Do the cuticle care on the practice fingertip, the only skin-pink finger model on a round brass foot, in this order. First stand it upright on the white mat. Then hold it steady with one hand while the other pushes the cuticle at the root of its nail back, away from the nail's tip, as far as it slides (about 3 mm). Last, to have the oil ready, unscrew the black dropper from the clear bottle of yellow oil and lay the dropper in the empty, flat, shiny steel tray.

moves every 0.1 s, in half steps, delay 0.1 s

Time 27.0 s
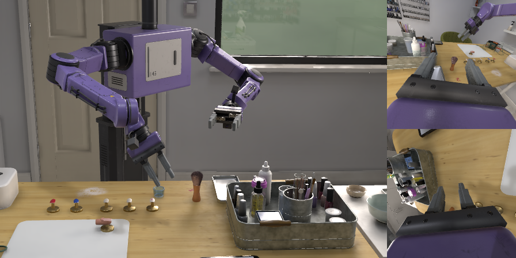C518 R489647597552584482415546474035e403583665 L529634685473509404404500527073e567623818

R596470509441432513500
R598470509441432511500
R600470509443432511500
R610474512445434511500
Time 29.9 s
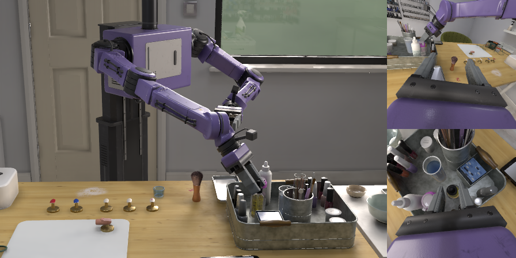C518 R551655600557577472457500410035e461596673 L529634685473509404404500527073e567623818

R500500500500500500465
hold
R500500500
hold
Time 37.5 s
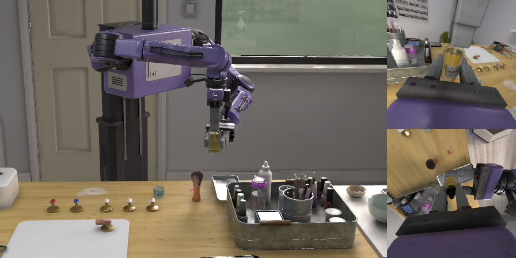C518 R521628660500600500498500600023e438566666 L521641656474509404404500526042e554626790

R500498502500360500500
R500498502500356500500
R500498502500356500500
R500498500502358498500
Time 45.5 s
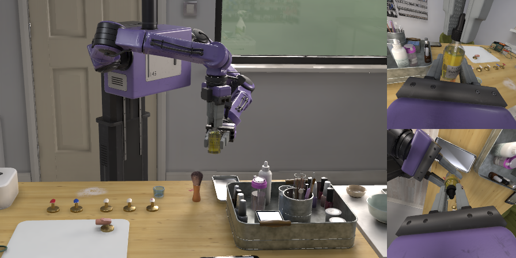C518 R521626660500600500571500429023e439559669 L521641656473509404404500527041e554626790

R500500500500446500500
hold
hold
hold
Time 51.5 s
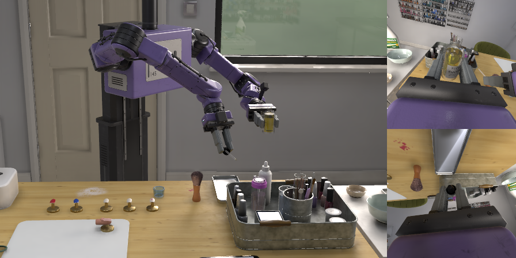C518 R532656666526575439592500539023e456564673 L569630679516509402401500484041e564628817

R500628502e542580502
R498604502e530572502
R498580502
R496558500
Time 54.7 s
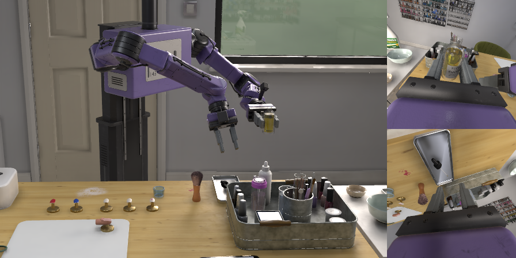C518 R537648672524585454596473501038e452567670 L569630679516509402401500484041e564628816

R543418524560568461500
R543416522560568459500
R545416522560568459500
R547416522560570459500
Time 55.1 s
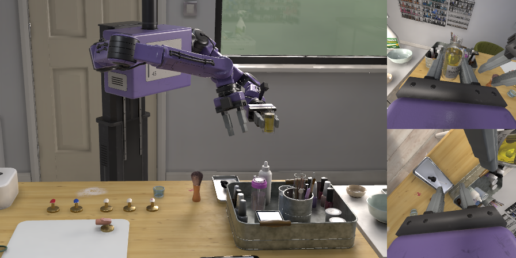C518 R544634675530592474580461455038e448569668 L569630679516509402401500484041e564628816

R547416522560568459500
R547414522560568459500
R549412521560568459500
R547412520560568459500
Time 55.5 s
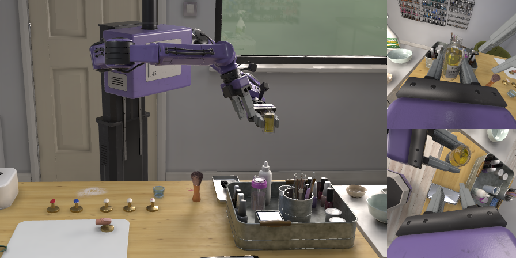C518 R552621679544589490546468417038e445572667 L569630679516509402401500484041e564628816

R547414518560566461500
R545428516554560465500
R545444512546552468500e506524498
R542478510533538478500e514526501
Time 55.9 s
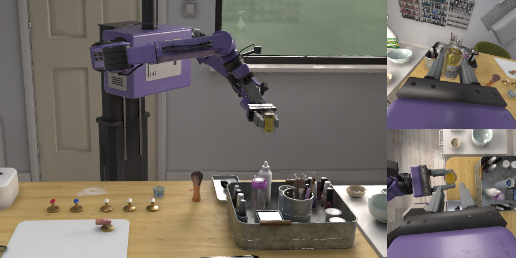C518 R559608682559581499510491401038e445575666 L568630679516509402401500484041e564628816

R540508506521524485500e522528503
R536534504e526526505
R532544502e524526505
R526544499
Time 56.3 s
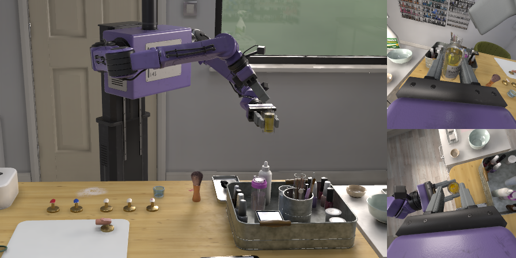C518 R565611682564577500499500400038e448579667 L569630679516509402401500484041e564629816

R522536501
R512524501
R506512502500500500462
hold
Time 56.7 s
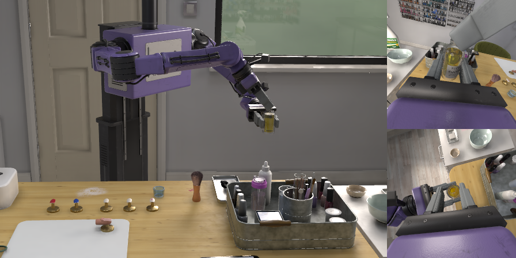C518 R568616683564577500499500400033e451581668 L569630678516509402401500484041e564628816

R500500500
hold
hold
hold
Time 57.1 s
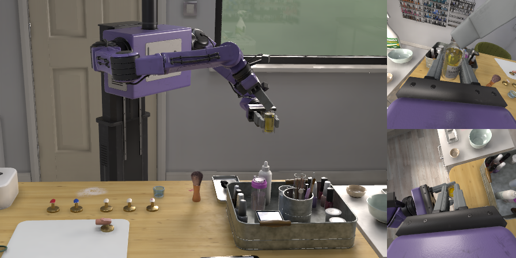C518 R568616682564577499498501400015e451581668 L569630679517509402401500483041e563629816

R500500502500498500510
R500500502500498500507
hold
hold
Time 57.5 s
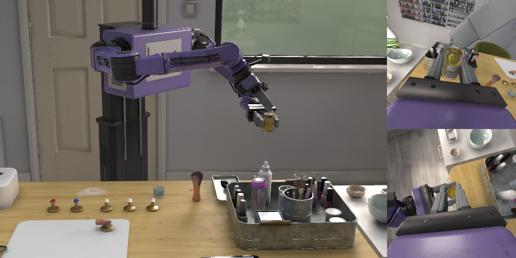C518 R568616683564577500499500400022e451581668 L568630678516509402401500484041e564628816

R502500500
R504500500
R506500500
hold
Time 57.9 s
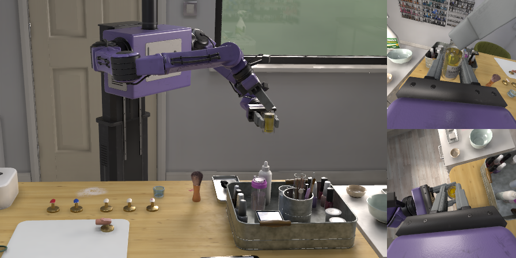C518 R569616683564577500499501400022e451581668 L569630679516509402401500484041e564628816

hold
hold
R500500500500500500478
hold
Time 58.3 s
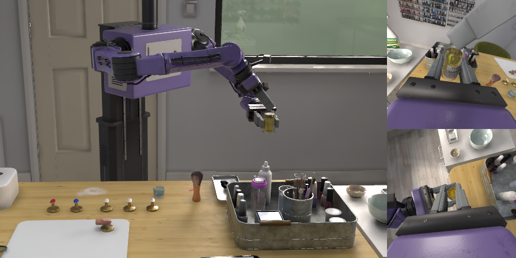C518 R569616682564577500499501400015e451581668 L569630679516509402401500484042e564628816

hold
hold
hold
hold
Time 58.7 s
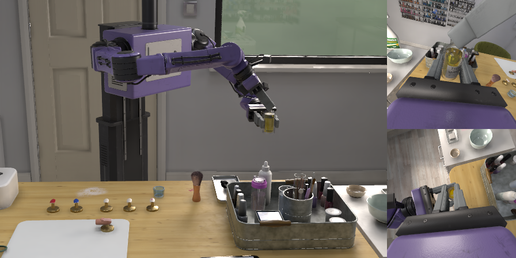C518 R569616682564577500499500400016e452581668 L569630679516509402401500484041e564628816

L498498500500502500531
hold
L500500500
hold
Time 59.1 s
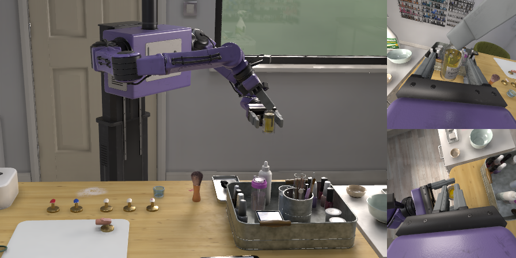C518 R569617683564577500499501400016e452581668 L568630678515509402401500485072e564628816

hold
hold
L498498506
L497498516
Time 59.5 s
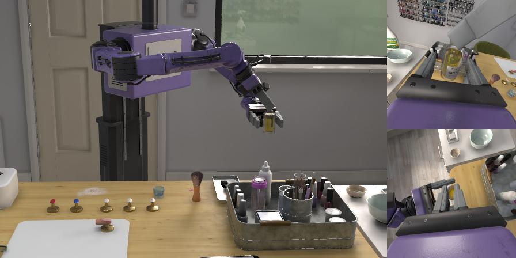C518 R569617682564577500499501400016e452581668 L569630679515509402401500485072e564628817

R498498494 L494496538
R495498482498504500500 L491494564
R490498455498508500500 L485492589
R482496425500512500500 L482490609
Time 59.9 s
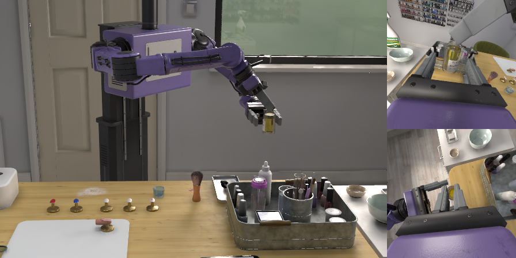C518 R569617680564577498497500400016e451581668 L567629687515509402401500484072e565628825

R475496395500516500500 L480490617
R470496372500518498500 L480488613
R469498358500522498500 L481490593
R467498354500522500500 L486494569
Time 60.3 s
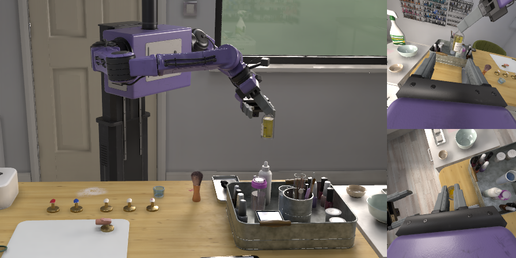C518 R565616661564577493488500401016e446581666 L564628705516509402401500484072e564626843

R467496352500524500500 L492496544
R468496350498524500500 L497498522498500500500
R468496350498524500500
R467496352498522500500
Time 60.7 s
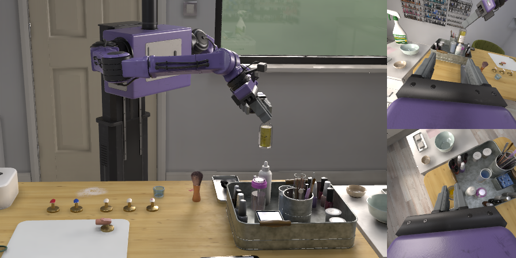C518 R560616637562577484475500403016e444581665 L563627710515509402401500484072e563625848

R467496352500522500500
R467496352500522500500
R467504358500522500500
R471518368498522500500
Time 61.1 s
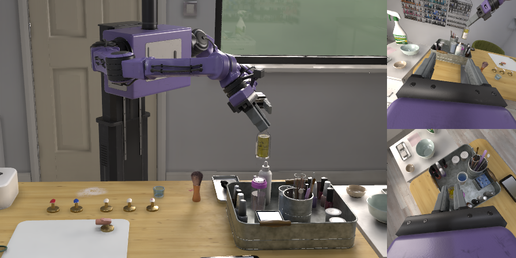C518 R555616613560577478464501407016e449581667 L563627710516509402401500484072e563625848

R475546397498518500500
R485576435
R494602470
R499614490
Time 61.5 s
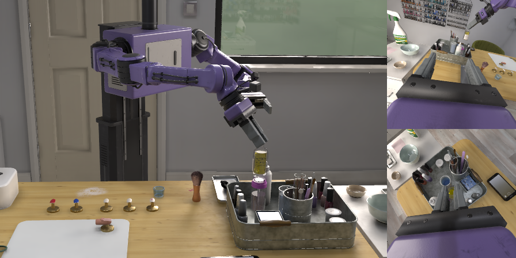C518 R552626600558577473457500410016e456586670 L563627710516509402401500484072e563625848

R498618498
R500616502
R500604502
R500586502
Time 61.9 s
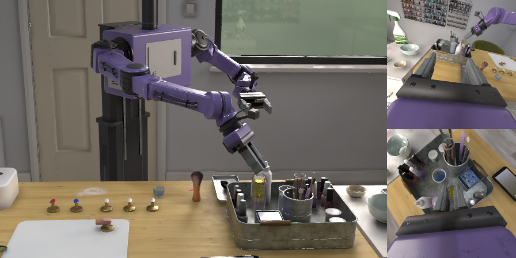C518 R551644600558577473457500410016e458594672 L563627710515509402401500484072e563625848

R500564502
R498548500
R500532502
hold
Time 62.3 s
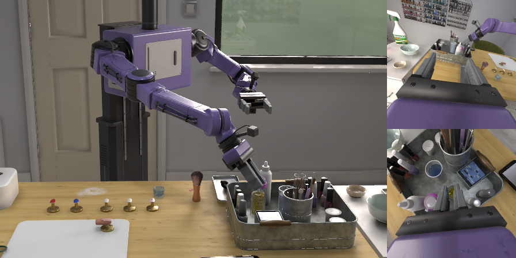C518 R551654600558577473457500410016e462598675 L563627710515509402401500484072e563625848

R500508500500500500518
R500502500
hold
hold
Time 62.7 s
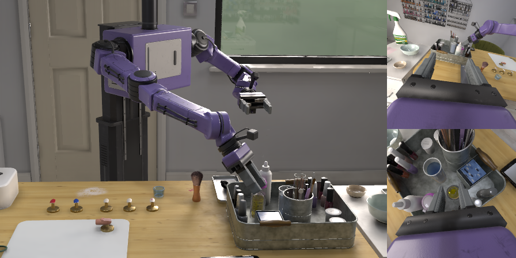C518 R551655600558577472457500410034e463599675 L563627710515509402401500484072e563625848

hold
hold
R496488502
R490474505
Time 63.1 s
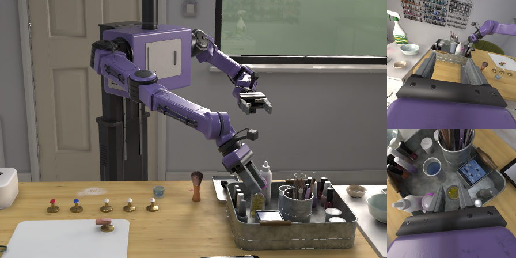C518 R552655600558577473457500410034e463599675 L563627710515509402401500484072e563625848

R478448509
R463426516500500500540
R445408525500500500540e379462448
R430402536500500500537e368462455
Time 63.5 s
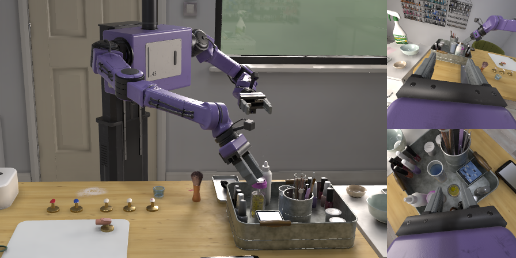C518 R547644602558577472456500410073e448594667 L563627710515509402401500485072e563625848

R422408540
R422420540
R434442533
R453460524 L500500500
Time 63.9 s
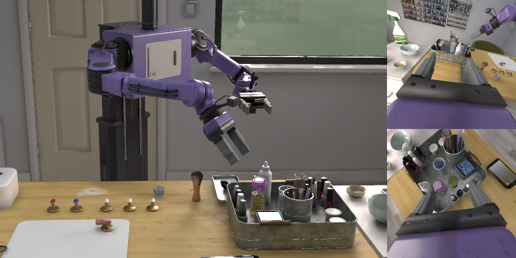C518 R535631608558576471456499410079e429589663 L563627710515508402401500485072e563625848

R473478513
hold
hold
hold
